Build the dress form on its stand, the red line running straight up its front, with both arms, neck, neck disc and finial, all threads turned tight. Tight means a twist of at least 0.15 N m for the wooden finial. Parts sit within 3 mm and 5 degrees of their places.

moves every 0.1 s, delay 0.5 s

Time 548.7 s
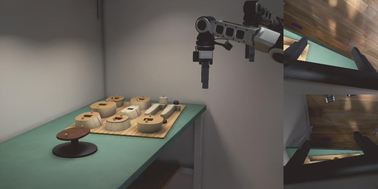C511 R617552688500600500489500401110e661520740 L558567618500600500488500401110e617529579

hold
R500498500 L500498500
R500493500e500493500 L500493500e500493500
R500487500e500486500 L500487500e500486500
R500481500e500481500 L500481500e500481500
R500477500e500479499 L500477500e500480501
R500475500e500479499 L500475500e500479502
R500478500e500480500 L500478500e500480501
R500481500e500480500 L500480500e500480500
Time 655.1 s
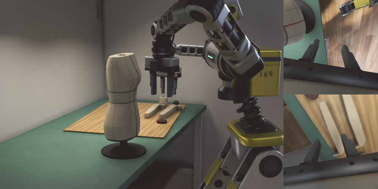C511 R534602742499600496412501547052e607549745 L517570588500600500577500436056e542494523

hold
R500501499
R500505499
R499512500
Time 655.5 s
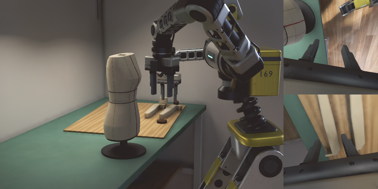C511 R534609746500600500407500536052e606549745 L517570588500600500577500436056e542494523

R499519501
R499523500
R500523500e498503501
R500522500
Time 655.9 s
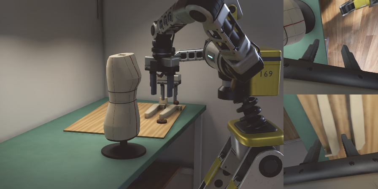C511 R535610746500600500407500536052e606549745 L517570588500600500577500436056e542494523

R500517500
R500512500
R500507500
R500503500500500501460
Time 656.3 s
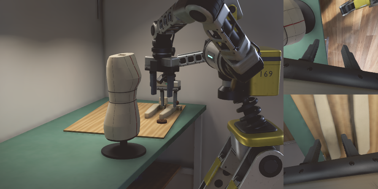C511 R534620746500600500407500537052e605549746 L517570588500600500577500436056e542494523

R500501500500500500460
R500500500500500500460
hold
hold
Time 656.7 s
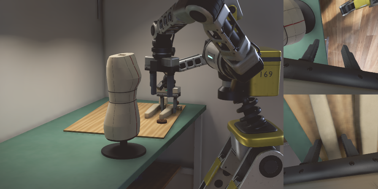C511 R534626746500600500407500537052e603549747 L517570588500600500577500436056e542495523

Re496492502
Re493482504
R500500500e492481504
Re493483504
